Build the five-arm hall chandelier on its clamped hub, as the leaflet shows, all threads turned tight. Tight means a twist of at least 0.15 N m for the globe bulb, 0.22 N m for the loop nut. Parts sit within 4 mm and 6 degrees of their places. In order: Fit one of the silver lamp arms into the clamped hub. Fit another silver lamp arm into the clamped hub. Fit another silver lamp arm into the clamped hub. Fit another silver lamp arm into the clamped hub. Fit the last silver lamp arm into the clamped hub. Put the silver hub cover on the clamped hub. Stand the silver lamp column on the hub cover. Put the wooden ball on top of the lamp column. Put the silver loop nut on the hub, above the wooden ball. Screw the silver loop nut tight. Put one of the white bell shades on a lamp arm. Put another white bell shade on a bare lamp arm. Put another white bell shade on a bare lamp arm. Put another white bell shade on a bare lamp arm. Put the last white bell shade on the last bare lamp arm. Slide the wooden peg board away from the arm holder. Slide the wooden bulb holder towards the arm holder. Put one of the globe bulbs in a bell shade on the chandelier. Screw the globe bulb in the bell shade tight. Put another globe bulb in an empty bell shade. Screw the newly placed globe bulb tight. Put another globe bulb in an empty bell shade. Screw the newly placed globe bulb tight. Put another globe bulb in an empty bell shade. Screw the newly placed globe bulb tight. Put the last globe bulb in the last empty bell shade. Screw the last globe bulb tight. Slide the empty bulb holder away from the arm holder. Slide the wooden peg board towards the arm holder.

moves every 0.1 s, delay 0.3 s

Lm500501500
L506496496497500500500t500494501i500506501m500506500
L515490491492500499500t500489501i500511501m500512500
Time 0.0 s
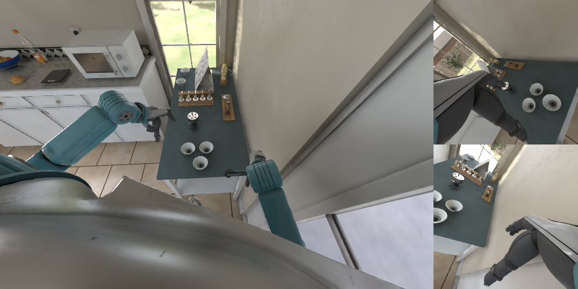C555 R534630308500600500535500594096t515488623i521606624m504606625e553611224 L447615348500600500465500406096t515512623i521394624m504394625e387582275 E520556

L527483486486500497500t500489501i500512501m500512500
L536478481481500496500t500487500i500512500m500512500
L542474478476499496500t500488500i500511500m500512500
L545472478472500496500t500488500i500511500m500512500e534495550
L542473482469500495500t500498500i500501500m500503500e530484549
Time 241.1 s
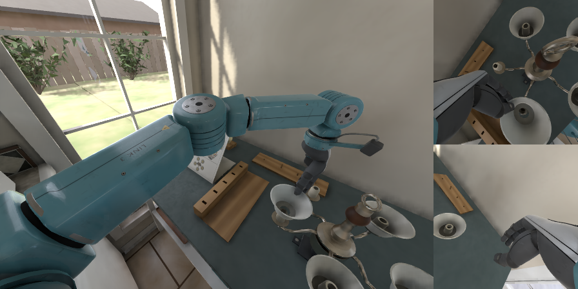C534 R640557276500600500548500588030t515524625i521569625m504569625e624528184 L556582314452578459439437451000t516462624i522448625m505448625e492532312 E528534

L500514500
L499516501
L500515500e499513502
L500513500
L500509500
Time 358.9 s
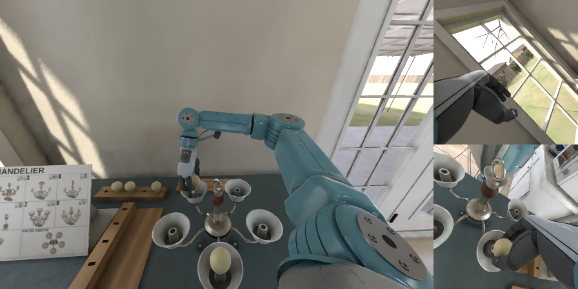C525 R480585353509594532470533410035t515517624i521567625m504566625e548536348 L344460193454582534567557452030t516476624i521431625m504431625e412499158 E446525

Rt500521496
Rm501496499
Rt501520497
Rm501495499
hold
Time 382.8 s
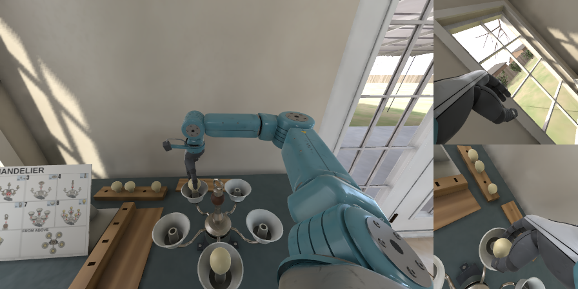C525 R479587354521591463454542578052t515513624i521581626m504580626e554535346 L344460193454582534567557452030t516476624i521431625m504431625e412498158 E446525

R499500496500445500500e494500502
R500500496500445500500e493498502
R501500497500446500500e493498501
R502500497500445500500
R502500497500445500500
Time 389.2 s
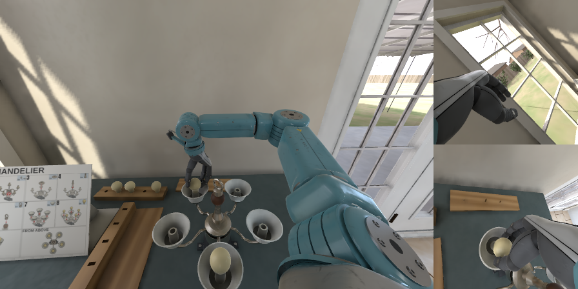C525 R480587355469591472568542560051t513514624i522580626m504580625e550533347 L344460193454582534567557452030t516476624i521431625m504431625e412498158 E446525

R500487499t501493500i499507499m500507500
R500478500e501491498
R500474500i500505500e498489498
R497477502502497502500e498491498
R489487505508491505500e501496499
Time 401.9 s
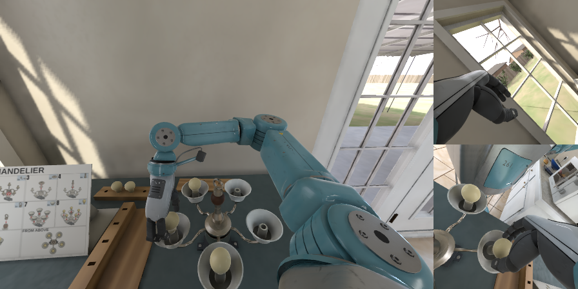C525 R470585315500596526497526404053t515513624i521581625m504581625e532537348 L344460193454582534567557452030t516476624i521431625m504431625e412498158 E446525

R502501501507449505500e494499499
R502501503504449503500
R502500504501448501500
R501500504500448500500e500502500
R500500504500449500500e502499500
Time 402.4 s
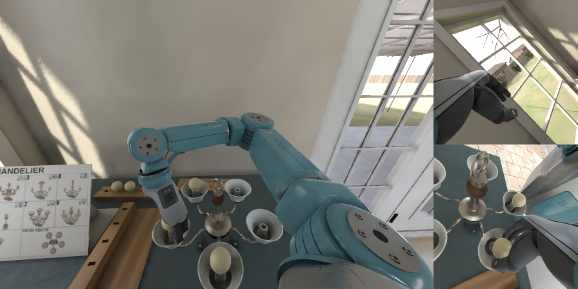C525 R470585315466591525572542445053t515513624i521581625m504581625e527536348 L344460193454582534567557452030t516476624i521431625m504431625e412498158 E446525

R499500503500449500500e504500501
R499500503500456500500
R500500502500475500500
R500500500
hold
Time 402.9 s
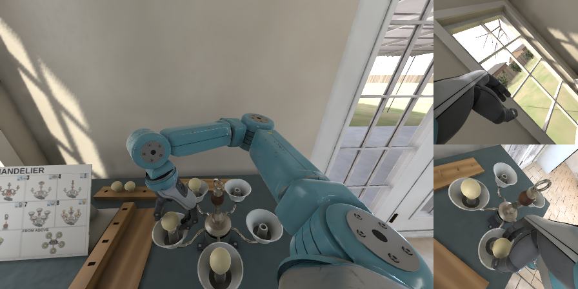C525 R470585316460591485585542530053t515513624i521581625m504581625e528537348 L344460193454582534567557452030t516476624i521431625m504431625e412498158 E446525

hold
R499500499t500503500i500498500m500498500
R499500499500501499500t500506500i500495500m500495500
Rm500495500
Rt500505500i500495500m500495500
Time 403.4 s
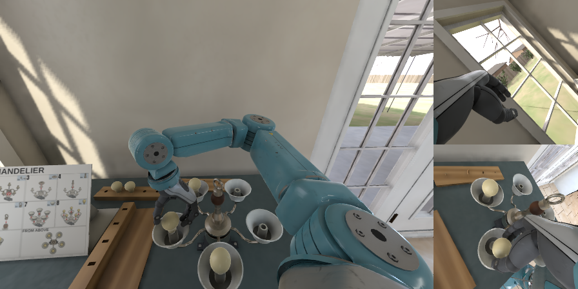C525 R470585316461590483583543536053t515513624i521581625m504581625e528537348 L344460193454582534567557452030t516476624i521431625m504431625e412498158 E446525

Rt500504500i500495500m500495500
Rt500504500i500495500m500495500
Rt500504500i500494500m500495500
R500500500500504500500t500499500i500500499m500495500
R500500498500523501500t501504499i500496499m500499499
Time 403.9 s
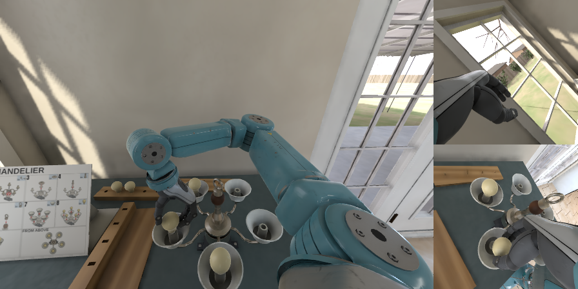C525 R470585316462591483584542536040t515519624i521574626m504573625e527537348 L344460193454582534567557452030t516476624i521431625m504431625e412498158 E446525

R500500497501543501500t501512497i500492498m500497498
R500500496501554500500t502518496i499488498m500496498e497494499
R499500496500557500500t502515497i499490498
R499500496500557500500i499490498m500495499
R498500496499557500500
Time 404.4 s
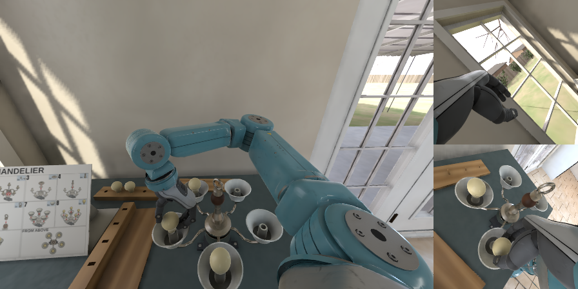C525 R470586315457590501590543499036t514521624i522573625m504572625e526536348 L344460193454582534567557452030t516476624i521431625m504431625e412498158 E446525

R497500497499558500500e504497500
R497500497500558500500t502516497i500489498
R497500498500557500500t502517497
R496500499500557500500t502518496i499488497m500494498e509497501
R496500500500557500500t502519496e509494500
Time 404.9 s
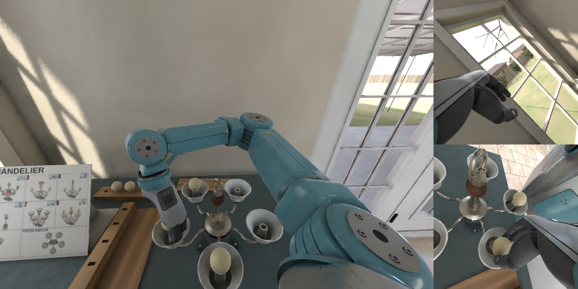C525 R469586315483590539536543417036t515521624i521572625m504571625e527535348 L344460193453582534567557452030t516476624i521431625m504431625e412498158 E446525

R496500500500557501500e511493500
R496500501500558501500
R496500502499558501500
R497500503499557500500
R498500503500557500500e508494500
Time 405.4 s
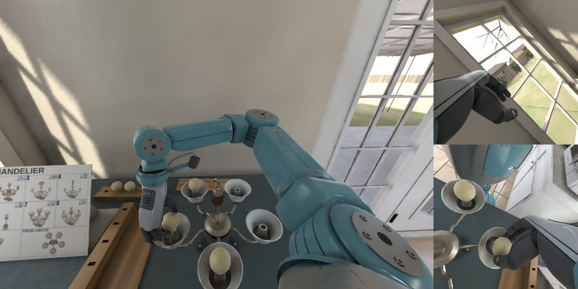C525 R469586315525590535447543427035t514521624i521572625m504571625e532532348 L344460193454582534567557452030t516476624i521431625m504431625e412498158 E446525

R498500503500558500500
R499500504500558501500
R500500504500557501500e505493498
R501500504500557501500
R501500503500558500500
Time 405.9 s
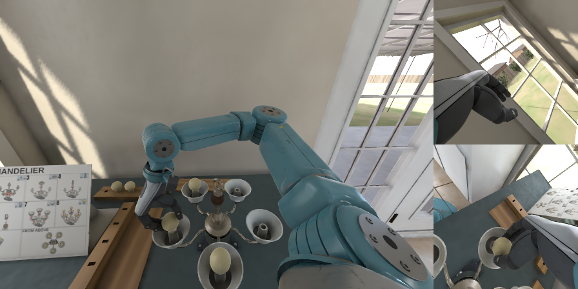C525 R469586315543590500410543500035t514521624i521572625m504571625e536531347 L344460193454582534567557452030t516476624i521431625m504431625e412498158 E446525

R502500503500558500500
R503500502501558500500e496491498
R503500501501557500500
R504500501501557500500
R504500500500558500500e491492497
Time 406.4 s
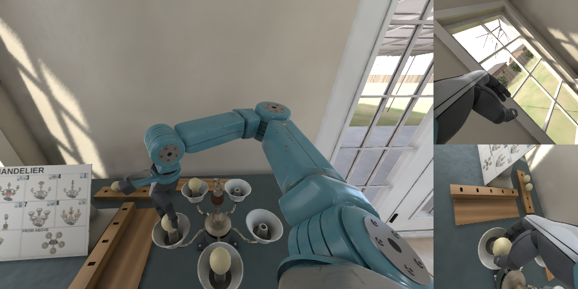C525 R469586316517590461463543583035t514521624i521572625m504571625e536527347 L344460193454582534567557452030t516476624i521431625m504431625e412498158 E446525

R504500499500558500500t505519495e490490496
R503500498500554499500
R502500499500534499500
R501500500500513500500
hold
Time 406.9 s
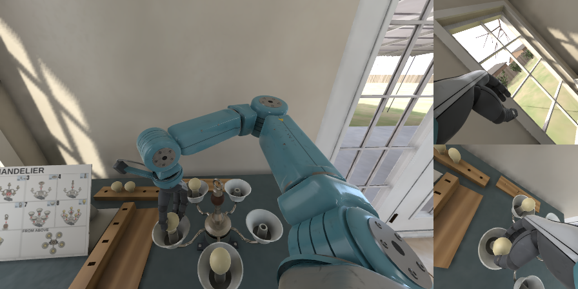C525 R469586316479590463544543579035t514521624i521572625m504571625e532523345 L344460193454582534567557452030t516476624i521431625m504431625e412498158 E446525

Rt502518496i500487497
hold
Rt501509498i500493499m500497499
R500500500500501499500t500500499i499500500m500500501
Rt500499500i500501500m500501500
Rt500499500i500502500m500502500
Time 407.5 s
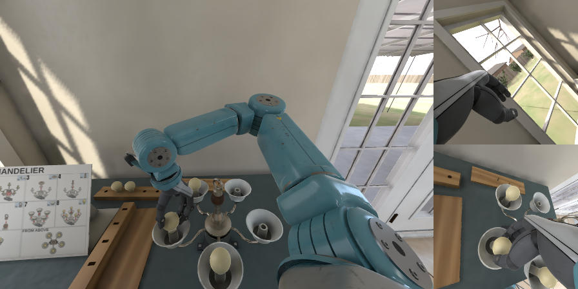C525 R470586316472590468559543568035t516521624i521573625m504571625e531523345 L344460193454582534567557452030t516476624i521431625m504431625e412498158 E446525

R499500500500487500500t500499500i500502500m500502499
R497500501500465500500t500498500i500503500m500503500
R496500502500449501500t500494500i500507500m500507500
R496500501500443501500e512506503
R496500500500442500500i500503500m501505500e509505502
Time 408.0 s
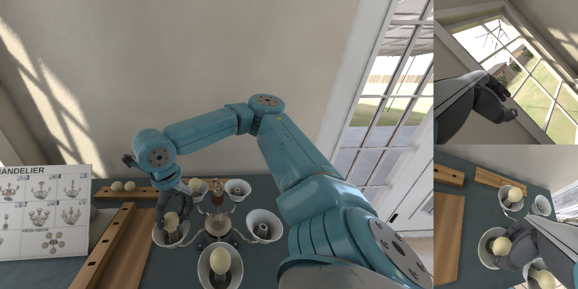C525 R469586316480591463544542580041t515519624i521576625m503574625e532524345 L344460193454582534567557452030t516476624i521431625m504431625e412498158 E446525

R496500499500442500500e508506502
R497500499500443500500e507507502
R497500498500443500500
R498500497500443500500t500500501
R498500496500442500500e501504501
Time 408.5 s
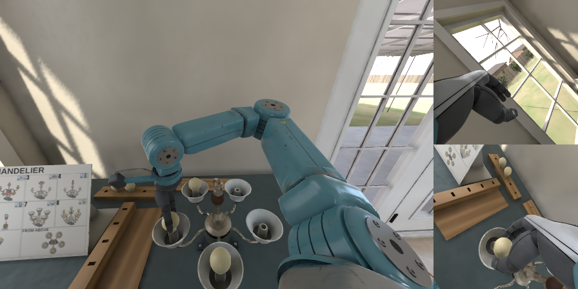C525 R469586316522591464453542578052t515513624i521581625m504580625e536527347 L344460193454582534567557452030t516476624i521431625m504431625e412498158 E446525

R499500496500442500500
R500500496500443500500
R501500496500443500500
R501500497500442500500e494504501
R502500497500442500500
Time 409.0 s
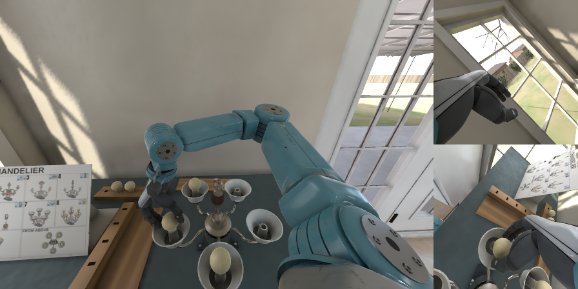C525 R469586315543590501410543499052t515513625i521581625m504580625e536531347 L344460193454582534567557452030t516476624i521431625m504431625e412498158 E446525

R503500497500443500500
R503500498500443500500e490504500
R504500499500442499500
R504500499500442499500
R504500500500443500500e491501499
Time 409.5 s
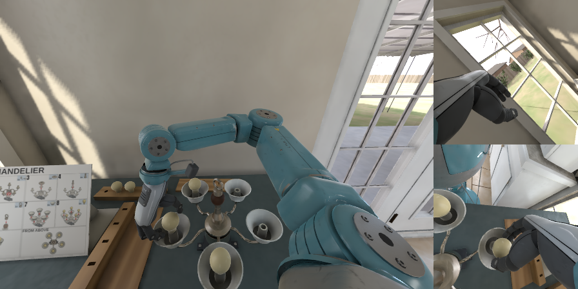C525 R469586315521591537455542421052t515513625i521581625m504580625e532533348 L344460193454582534567557452030t516476624i521431625m504431625e412498158 E446525

R504500501500443500500
R504500502500443500500
R503501502500443500500
R502500503500443500500e497500500
R502500504500442500500
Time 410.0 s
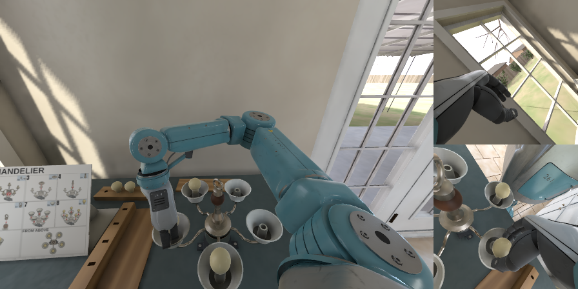C525 R470586315479591536546542422052t515513625i521581625m504580625e527535348 L344460193454582534567557452030t516476624i521431625m504431625e412498158 E446525

R501500504501442500500
R500500504500443500500e500503500
R499500504500443500500e504502501
R499500503500455500500e505500501
R500500502500477500500
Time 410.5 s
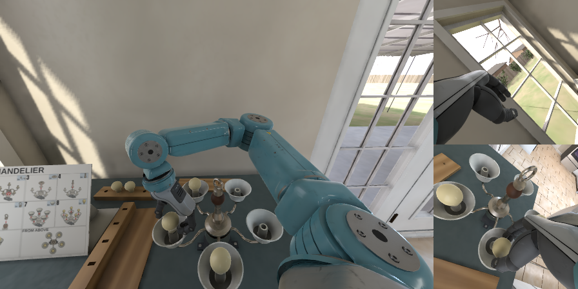C525 R470586316458591500591542501052t515513625i521581625m504580625e527536348 L344460193454582534567557452030t516476624i521431625m504431625e412498158 E446525

hold
hold
hold
R500500500500501500500t500505500i500495500m500495500
R500500500500502500500
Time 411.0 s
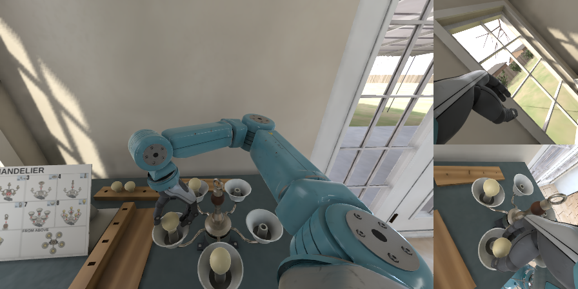C525 R470586316461591483583542537052t515513625i521581625m504580625e528537348 L344460193454582534567557452030t516476624i521431625m504431625e412498158 E446525

Ri500495500m500495500
Rt500505500i500495500m500495500
Rt500504500i500495500m500495500
Rt500505500i500495500m500495500
Rt500500499i500501500m500495500
R500500500500504500500t500506499i500497500m500499500
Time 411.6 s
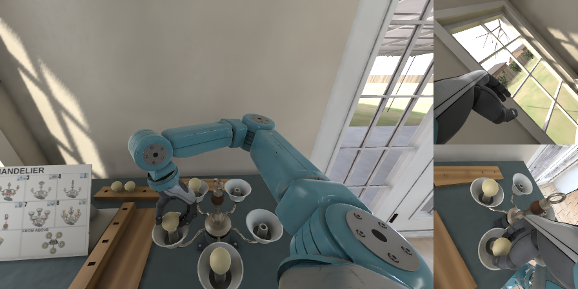C525 R470586316461591483583542535039t515519625i521574625m504573625e528537348 L344460193454582534567557452030t516476624i521431625m504431625e412498158 E446525

R500500498500522500500t501513497i500492498m500497498
R500500496500543500500t501519496i500488497m500496498
R500501496500554500500t502515497i499491498e496498499
R500500495500557500500t502515497i499490498m500495499e498496499
R499500495500558500500t503517497i499489498m500494499e499496499
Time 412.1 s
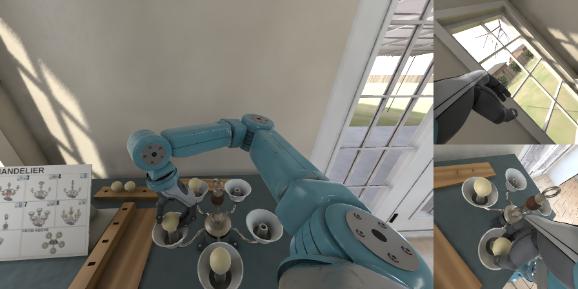C525 R470586316458591496590542508036t515521624i522572625m504572625e527537348 L344460193454582534567557452030t516476624i521431625m504431625e412498158 E446525

R498500496500558500500t502519495i499487497e501498500
R498500496500557500500t502520495m500493498e503497500
R497500497500557500500e505496500
R497500498500557500500
R496500499499558500500
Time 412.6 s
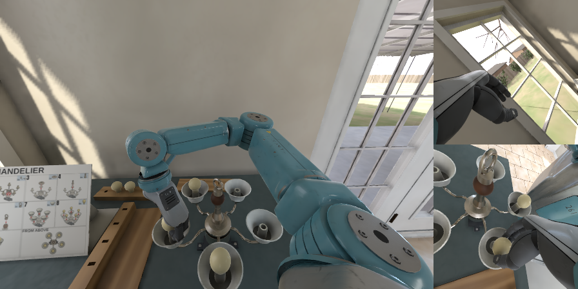C525 R470586315475590535553543427035t515521624i521572625m504571625e527535347 L344460193454582534567557452030t516476624i521431625m504431625e412498158 E446525

R496500500499558501500
R496500500500557501500e510495500
R496500501500557500500e511492500
R496500502500557500500
R497500503500557501500
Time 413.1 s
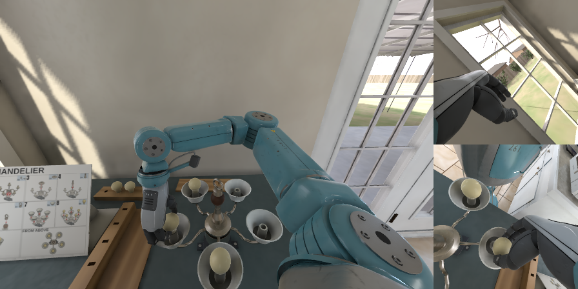C525 R469587315517590539463543418035t515521624i521572625m504571625e531534348 L344460193454582534567557452030t516476624i521431625m504431625e412498158 E446525

R498500503500558501500
R498500504499558501500e508495500
R499500504500557501500e507491498
R500500504500557501500
R501500504500558500500
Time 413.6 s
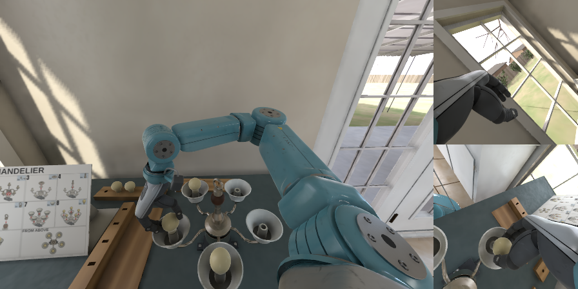C525 R469587315542590505410543491035t515521624i521572625m504571625e535531348 L344460193454582534567557452030t516476624i521431625m504431625e412498158 E446525

R502500503500558500500
R502500503500558500500e497493498
R503500502500557501500
R504500502501557501500
R504500501500558500500e492491497
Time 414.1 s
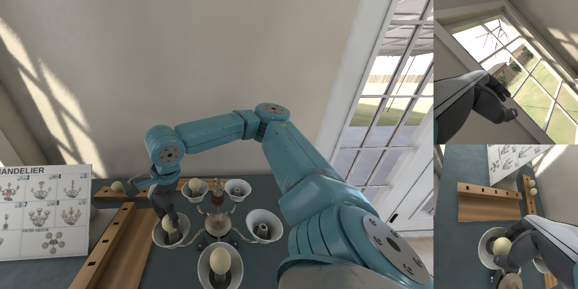C525 R469587316525590466447543573035t515521624i521572625m504571625e536528347 L344460193454582534567557452030t516476624i521431625m504431625e412498158 E446525

R504500500500558500500
R504500499500558500500
R504500498500554500500
R502500499500534499500
R501500500500513499500
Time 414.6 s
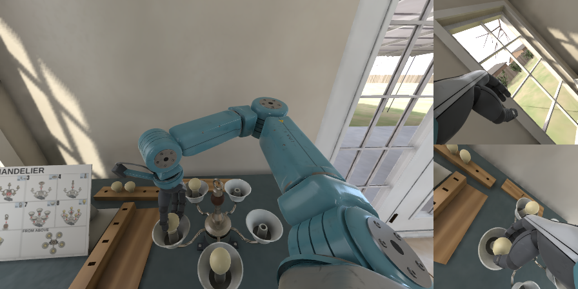C525 R469587316483591461536542583035t515521624i521572625m504571625e533525346 L344460193454582534567557452030t516476624i521431625m504431625e412498158 E446525

hold
R500500500
hold
Rt502510498i500493499m500497499
R500500500500501500500t500499500i500499500m500499500
Ri500501500m500501500
Rt500499500i500502500m500502500
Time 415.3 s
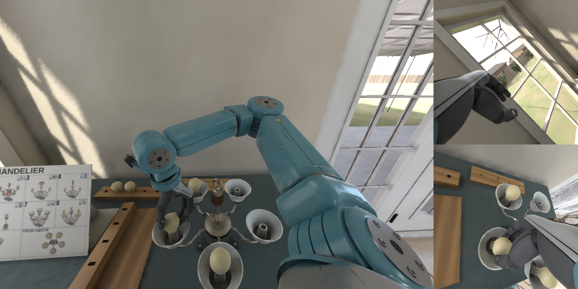C525 R469587316472591468560542568035t515521624i521572625m504571625e531525346 L344460193454582534567557452030t516476624i521431625m504431625e412498158 E446525

R499500500500488500500t500499500i500502500m500503500e501498499
R498500501500467500500t500498500i500503500m500503500
R497500502500451500500t500493500i500507500m500507500
R496500501500446500500t500494500i500506500e508505502
R496500500500446500500i500504500e508505502
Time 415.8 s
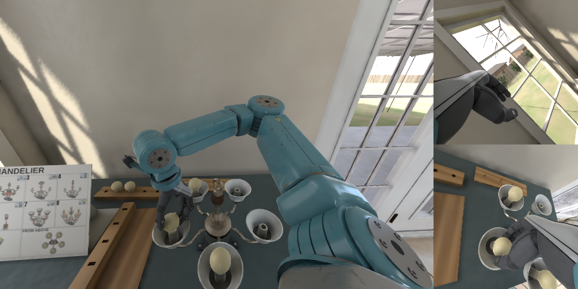C525 R469587316483591461537542583042t515518624i521576625m504575625e532524345 L344460193454582534567557452030t516476624i521431625m504431625e412498158 E446525

R496500499500446500500e507506502
R496500498500446500500e506506502
R497500498500446501500e507506502
R498500498500446501500
R498500497500446500500
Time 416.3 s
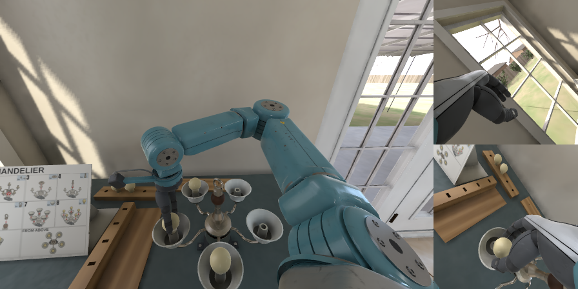C525 R469587316523591464452542577053t515513624i521581625m504580625e535527347 L344460193454582534567557452030t516476624i521431625m504431625e412498158 E446525

R498500496500446500500e500505501
R499500496500446500500e498503501
R500499496500446500500e496503501
R502500496500446500500e494503500
R502501497500446500500
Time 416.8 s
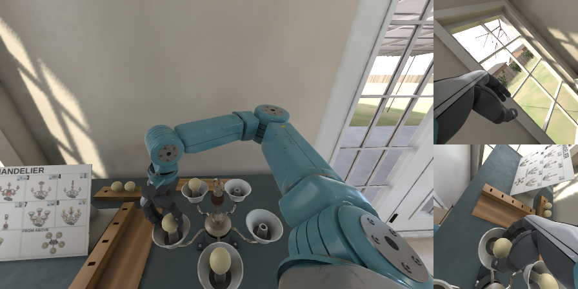C525 R469587315542591499409542502053t515513624i521581625m504580625e536531347 L344460193454582534567557452030t516476624i521431625m504431625e412498158 E446525

R502500497500446500500
R503500497500446499500
R503500498501446500500
R504500499500446500500e492503500
R504500500500446500500e491501499
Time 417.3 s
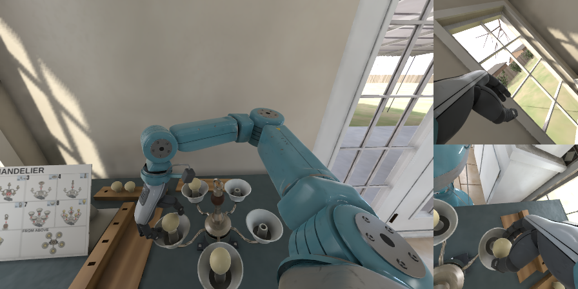C525 R469587315528591532441542431053t515513624i521581625m504580625e532533348 L344460193454582534567557452030t516476624i521431625m504431625e412498158 E446525

R503500500500446500500e490502499
R503500501501446500500
R504500502501445499500e494501500
R504500502500445499500e494499499
R502500502500458500500
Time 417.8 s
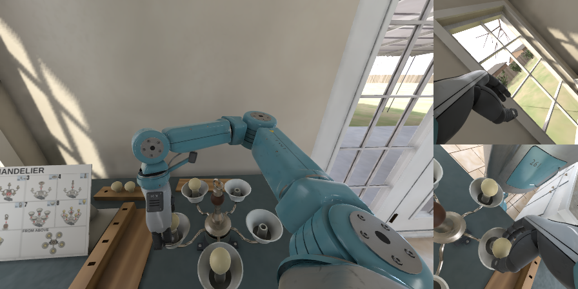C525 R469587315488591541524543413053t515513624i521581625m504580625e528535348 L344460193454582534567557452030t516476624i521431625m504431625e412498158 E446525

R500500501500479500500
hold
hold
hold
R500501501500501500500t500506500i500495500m500495500
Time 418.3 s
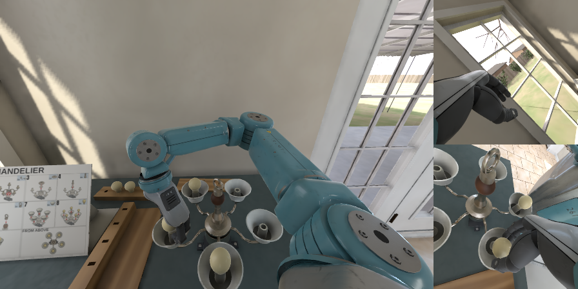C525 R470587315468591528569542441053t515513624i521581625m504580625e526535347 L344460193454582534567557452030t516476624i521431625m504431625e412498158 E446525

hold
Rt500506500i500495500m500495500
Rt500504500i500495500m500495500
Rt500504500i500495500m500495500
Ri500495500m500495500
Rt500499500i500499500m500495500
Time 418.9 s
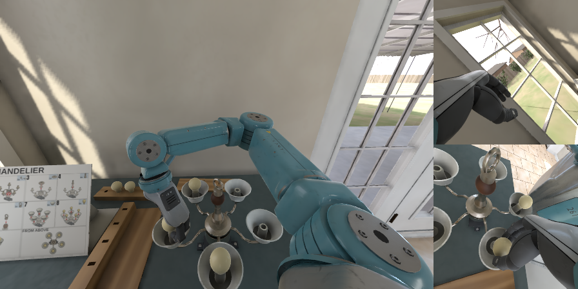C525 R470587315468591528568542441040t515519624i521574625m504574625e526535348 L344460193454582534567557452030t516476624i521431625m504431625e412498158 E446525

R500500500500504501500t500504499i500497499m500499499
R498500499500524501500t501512498i500493499m500497499
R497500498500545500500t502520496i499488497m500495498
R496500497500556500500t503520496i499488497m500494498e505495500
R496500498500559500500t502520496i499486497m501492498
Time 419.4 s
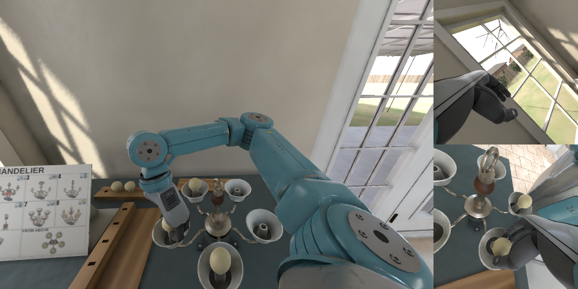C525 R470587315472590532559543432037t514520624i521572625m504571625e527535348 L344460193454582534567557452030t516476624i521431625m504431625e412498158 E446525

R496499498499559500500
R496500499499559500500t502520495
R496500500500559501500e510495500
R497500501500559501500e513493500
R497500502499559501500
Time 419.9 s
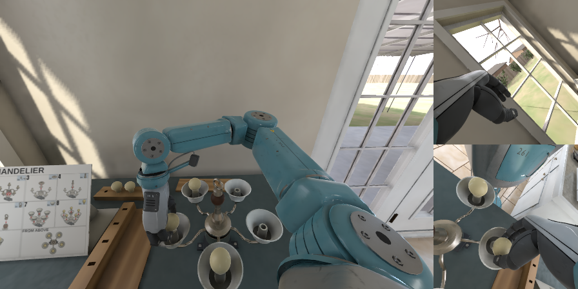C525 R469587315514590540471543414035t514521624i521571625m504570625e530534348 L344460193454582534567557452030t516476624i521431625m504431625e412498158 E446525

R498500503499559500500
R498499504500559500500e508495500
R499500504500559500500e507491498
R500500503500559501500
R501500503500560501500
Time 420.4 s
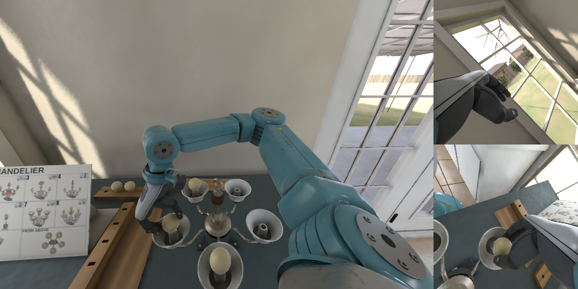C525 R469587315542590507411543485035t514521624i521571625m504570625e535532348 L344460193454582534567557452030t516476624i521431625m504431625e412498158 E446525

R502500503500560501500
R502500503500559500500t504520496m500493498e498492498
R503500503500559500500
R503500502500559500500
R504500501501559500500
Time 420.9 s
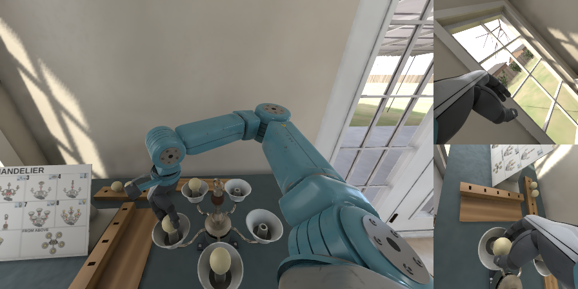C525 R469587316523590464452543577035t514521624i521571625m504570625e536528347 L344460193454582534567557452030t516476624i521431625m504431625e412498158 E446525

R504500500501560500500e490491497
R504500499500560500500e490489496
R503500498500555500500
R502500498500535499500
R501500499500514499500
